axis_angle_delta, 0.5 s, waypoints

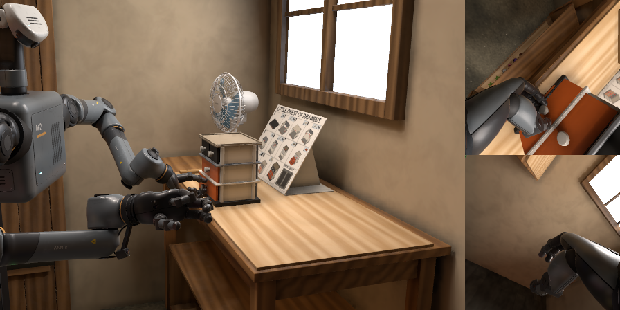R 516 -359 938, 52 -85 12, 83 53 15, 50, tips 17 14 124, 27 80 125, 6 80 125, -13 40 67. L 500 346 806, 95 31 -2, 9 -22 97, 18, tips 17 -29 123, 25 -68 124, 6 -59 121, -13 -40 66. Base. Camera 590 -1274 1262, 1 98 -21, 100 0 1

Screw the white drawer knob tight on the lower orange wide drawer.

right position: 0.2 0.3 0.0; rotation: -0.80 0.60 -0.03 0.2; gripper: 5.0; thumb: 0.0 0.0 0.0; index: 0.0 0.0 0.0; middle: 0.0 0.0 0.0; ring: 0.0 0.0 0.0
left position: -0.9 0.6 -0.9; rotation: -0.94 -0.35 0.02 34.9; gripper: 3.7; thumb: 0.0 0.4 0.1; index: 0.0 0.1 0.0; middle: 0.0 -2.9 0.5; ring: 0.0 0.0 0.0
base: 0.0 0.0 0.2
